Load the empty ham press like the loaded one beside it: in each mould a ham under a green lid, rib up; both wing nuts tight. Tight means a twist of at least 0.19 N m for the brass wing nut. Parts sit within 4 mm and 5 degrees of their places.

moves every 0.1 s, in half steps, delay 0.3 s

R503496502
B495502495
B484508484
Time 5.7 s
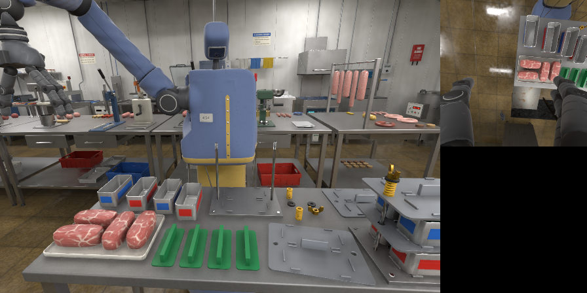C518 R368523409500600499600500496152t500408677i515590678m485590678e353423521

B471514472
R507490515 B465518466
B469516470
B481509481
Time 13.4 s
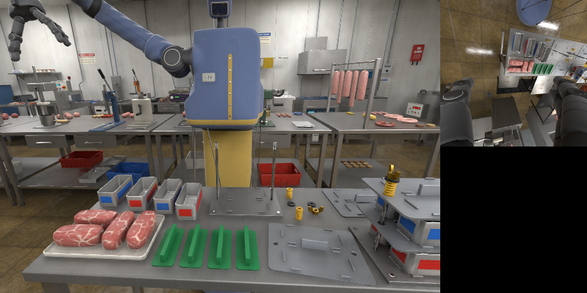C518 R347476457528592472596473506152t500408677i515590678m485590678e334411592

R509506504489490492500e473562517
R512506501489490492500e472564511
R513508500488488493500e473564510
R514508498488486493500e476560509
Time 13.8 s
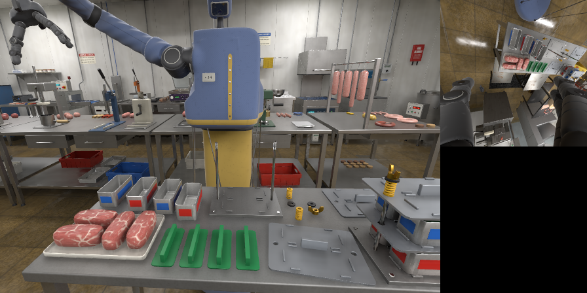C518 R347478458535587467593468516152t500408677i515590678m485590678e329421597

R518508496486486492500e478560506
R522506494486486492500e478562503
R523504492486486495500e477562498
R524504491486486495500e478560493
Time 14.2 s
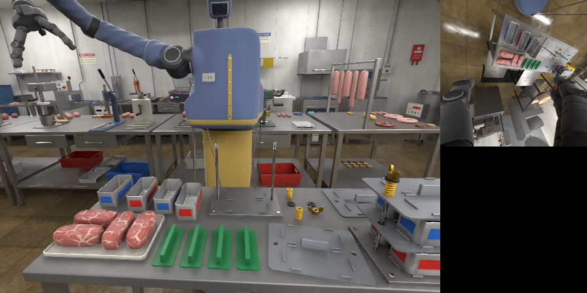C518 R349480457543582462590465527152t500408677i515590678m485590678e324434599

R527506487486486495500e480558490
R528512486488486493500e480560487
R529520484490488493500e481558486
R529528484492488494500e483554480
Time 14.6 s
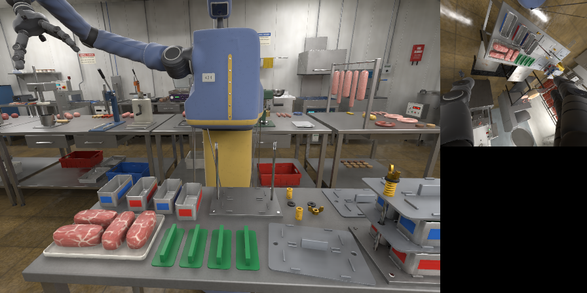C518 R354482455552575459584464541152t500408677i515590678m485590678e318450598

R532538484495488496500e482552477
R536544482498490496500e484548471
R538546479498490496500e485546469
R541544478498490499500e485548464
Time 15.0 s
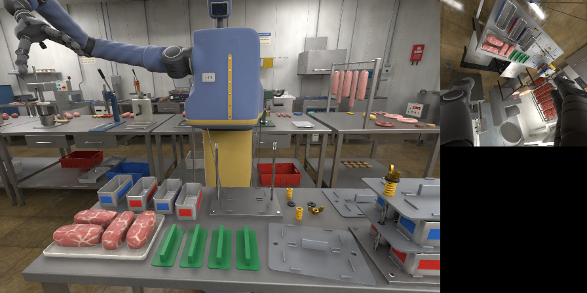C518 R359487451559569459578464552152t500408677i515590678m485590678e313463593

R545544479498490499500e488548459
R548542478498488499500e488542459
R551540478498486499500e489534457
R554536478500488500500e491530451
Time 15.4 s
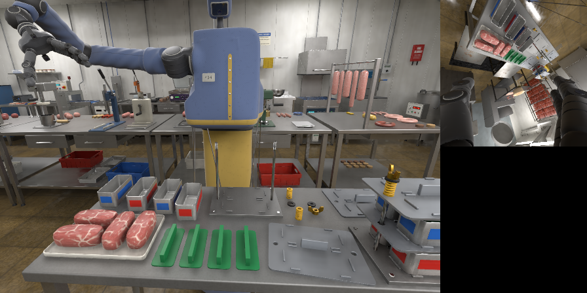C518 R366496447563568462573463557152t500408677i515590678m485590678e311471587

R555536479499488502500e493528452
R560532480499486502500
R560532480498486503500
R561530481498486503500e495520449
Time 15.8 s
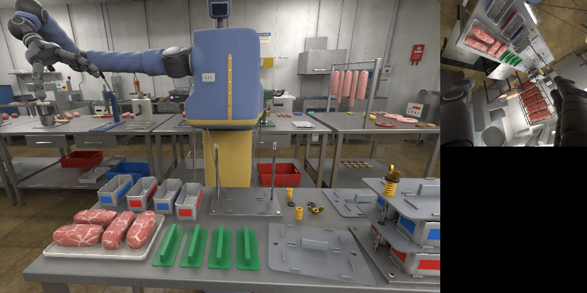C518 R376505442567567468568463564152t500408677i515590678m485590678e308479576

R562526484498484503500e498514449
R562522484499484504500e500506446
R562522484498484506500e503504442
R568522486497482508500e502502437
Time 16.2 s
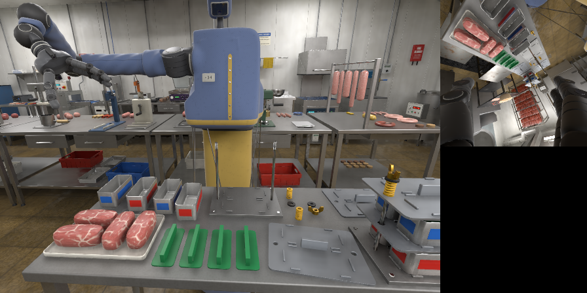C518 R389513437569568474561465571152t500408677i515590678m485590678e307485564

R571520485498482509500e504496431
R561520488498484509500e504494441
R556516492498486509500e505492446
R555516496498486509500e505488449
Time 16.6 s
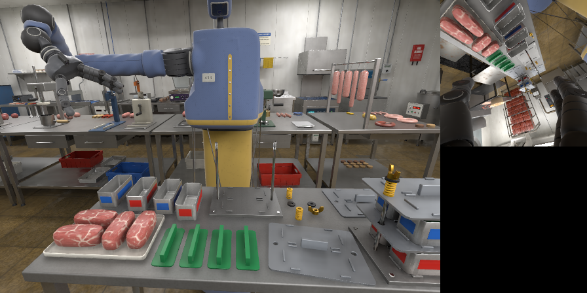C518 R401518434569570481554468578152t500408677i515590678m485590678e307486551

R552516496497484510500e508486446
R551514495497484510500e506480448
R550514497497486510500e508482452
R546512499497486510500e512478454
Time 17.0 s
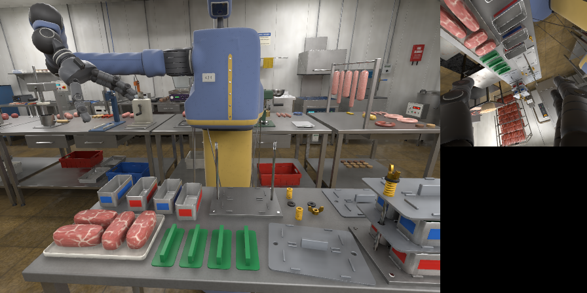C518 R414523431566575489545473585152t500408677i515590678m485590678e309483534

R543512502496486512500e513476455
R539512501498486513500e510470456
R535512503498486513500e514468458
R532510504498486513500e515468459
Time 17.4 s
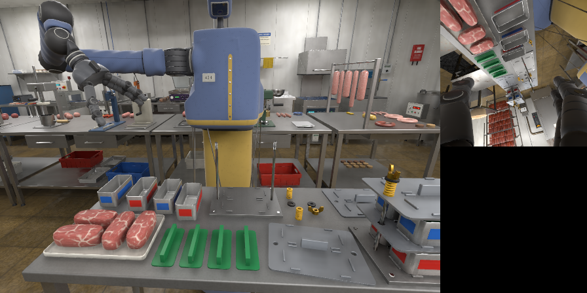C518 R423527430561579495538477590152t500408677i515590678m485590678e311478523

R529510504498488513500e515468463
R526510505498488513500e515464466
R524510505498488513500e515460469
R518508506497490515500e516464472
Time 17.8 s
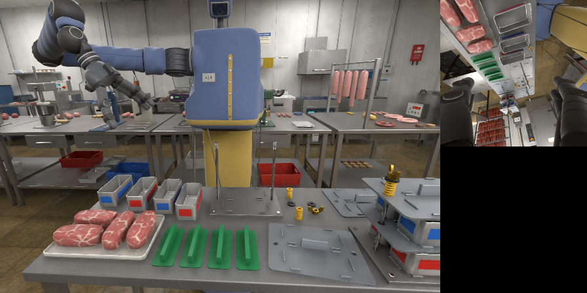C518 R429530431554584498531482593152t500408677i515590678m485590678e314473516

R515506506497490515500e517462473
R514506505498490513500e519460474
R511506506498490513500e518464476
R508506506497490515500e515466479
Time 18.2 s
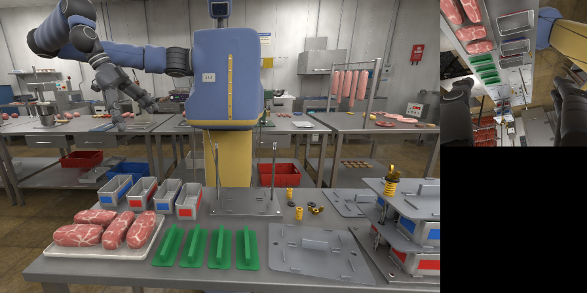C518 R434533431544590501524487596152t500408677i515590678m485590678e319462506

R505506506497490515500e516464482
R505504506498492513500e521460481
R502502507498492513500e519462484
R499502504498494513500e518466486
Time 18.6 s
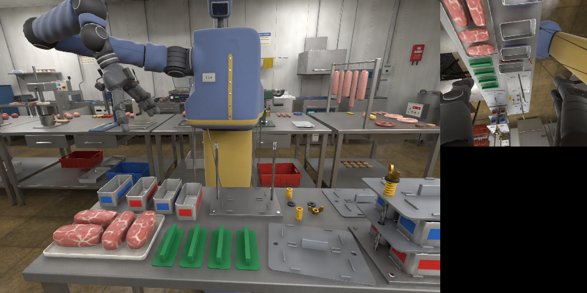C518 R435535432537593502519491598152t500408677i515590678m485590678e322456502

R496502505498494513500e520466487
R496500505498494513500e517464490
R496500505499494512500e517468490
R495500506499494512500e518466493
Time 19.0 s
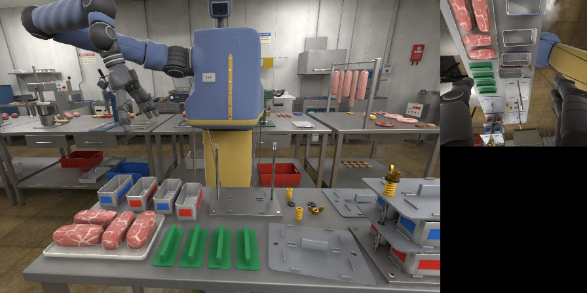C518 R434537433526596502514494599152t500408677i515590678m485590678e327445497

R494500505499494512500e518468493
R494498505497496510500e514472498
R495498504497496510500e512476497
R492498504497496510500
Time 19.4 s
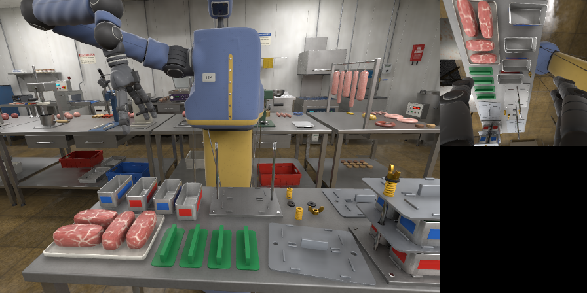C518 R433537434519598502510496599152t500408677i515590678m485590678e330439496

R492496504498496509500e514478498
R492496504498496509500e513474500
R495496504498498509500e511478498
R495496504500498507500
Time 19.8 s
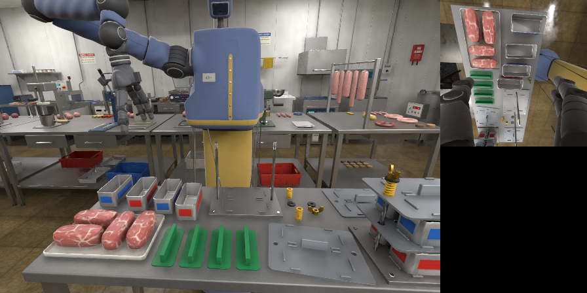C518 R431538434512599501507498600152t500408677i515590678m485590678e334433494

R493498502500498507500e507486500
R493496502500498507500
R496496505e509486502
R496496505499498504500
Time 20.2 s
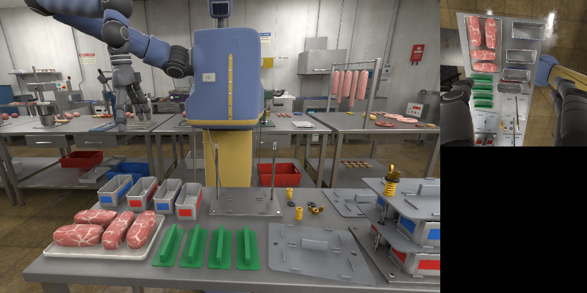C518 R428537434506600501505499600152t500408677i515590678m485590678e337427494

R498496503499498504500
R499496502
R499496502500500503500
Re499496504
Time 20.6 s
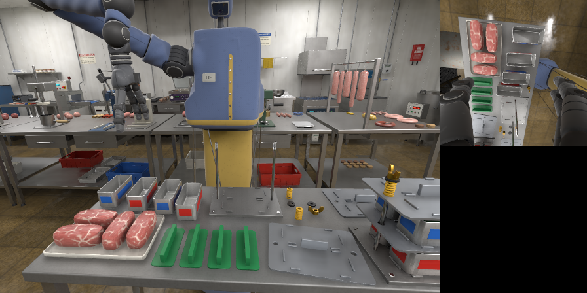C518 R427537435502600501504499600152t500408677i515590678m485590678e339424494

R503496502499500502500
hold
hold
hold
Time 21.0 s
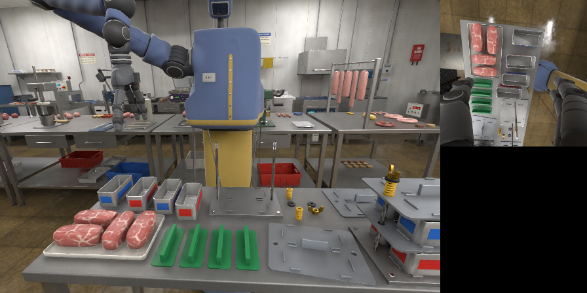C518 R426537435500600500503500600152t500408677i515590678m485590678e340422493

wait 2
R504496505
hold
R505496504
hold
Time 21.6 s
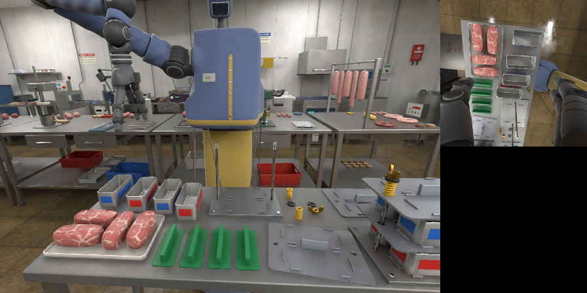C518 R426537435500600500503500600152t500408677i515590678m485590678e340422493

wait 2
Rt500495498i500505498m500505498
Rt500486491i500514492m500514492
Rt500478485i500523486m500523486
Rt500478483i500523485m500523485
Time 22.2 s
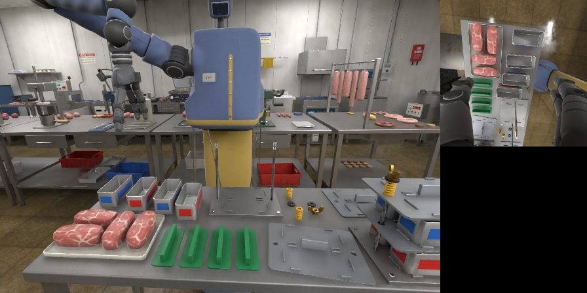C518 R426537435500600500503500600152t500408677i515590678m485590678e340422493

Rt500485487i500516488m500516488
Ri500508494m500508494
Rt500498497
Ri500501499m500501499
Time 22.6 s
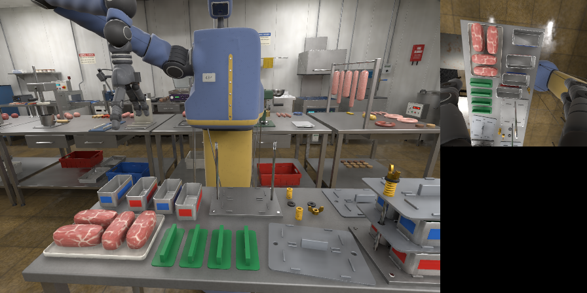C518 R426537435500600500503500600152t500388663i515611666m485611666e340422493

Rt500505504i500495502m500495502
R503494502t500512511i500487508m500487508
R502496504i500487508m500487508
R501518506t500511509i500489508m500489508
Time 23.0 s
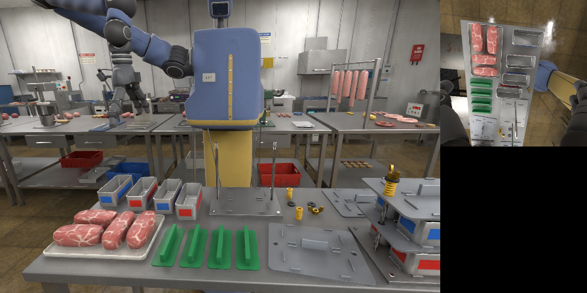C518 R426537435500600500503500600152t500382657i515617661m485617661e340422493

R500546507t500505504i500494504m500494504
R500572507t500505503i500495503m500495503e490540480
R500588507i500498501m500498501e492546474
R501596508t500509505i500493504m500493504e489554472
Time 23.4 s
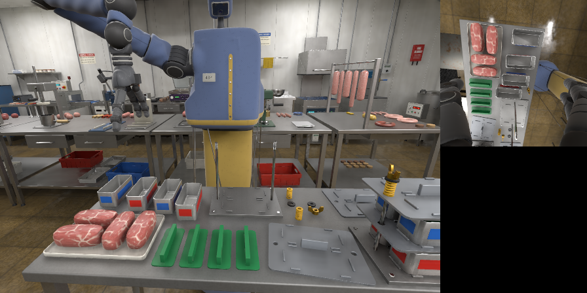C518 R426539436500600500503500600152t500394668i515604669m485604669e340423493

R499600512497500500500t500501500i500499500m500499500e489562472
R499600514t500509504i500493503m500493503e489562474
R497600518t500499500i500501500m500501500e487566478
R492598524t500507504i500495503m500495503e483568485
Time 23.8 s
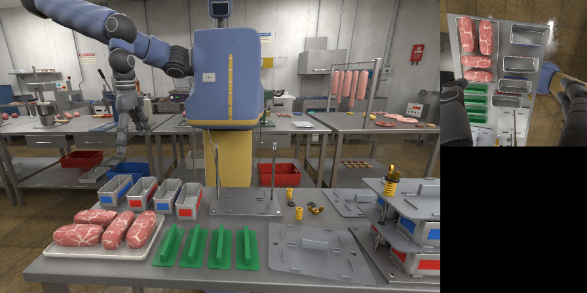C518 R425562437500600500503500600152t500401672i515599673m485599673e338435485

R489594532t500513506i500489505m500489505e479566495
R489588534497498500500t500495498i500503499m500503499e478566499
R490580530t500490495e480564500
R496564519e478566503
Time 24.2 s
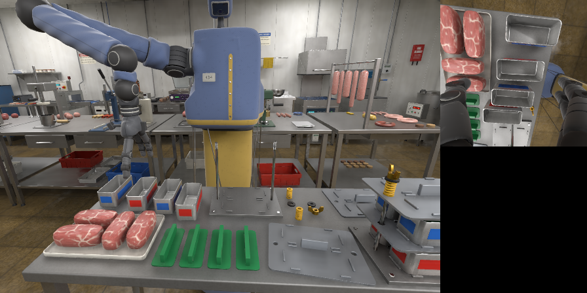C518 R424581440500600500503500600152t500405674i515596674m485596674e337445481

R498546509e482566504
R500524503e484546508
hold
hold
